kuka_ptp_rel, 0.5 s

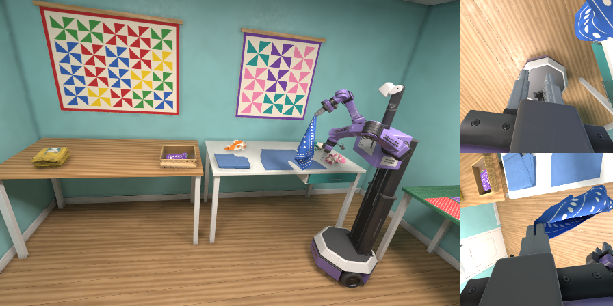R joints 155 39 64 111 74 96 -67, 489 -144 543, 64 -11 -76, -76 -25 -60, 2. L joints 120 19 63 115 81 71 -135, 409 -5 242, 16 -8 -98, -42 -91 0, 24. Torso joints 833. Base. Camera 1090 1577 881, 2 -92 -39, -99 -6 9

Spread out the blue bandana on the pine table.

R: PTP_REL {A1 -0.04, A2 0.02, A3 -0.05, A4 -0.05, A5 -0.01, A6 -0.03, A7 -0.07}
R: GRIP(0.5)
L: PTP_REL {A1 -0.06, A2 -0.04, A3 -0.01, A4 -0.08, A5 0.00, A6 -0.02, A7 -0.02}
SET_base({forward -31.8, left -2.4, turn_left 8.92})
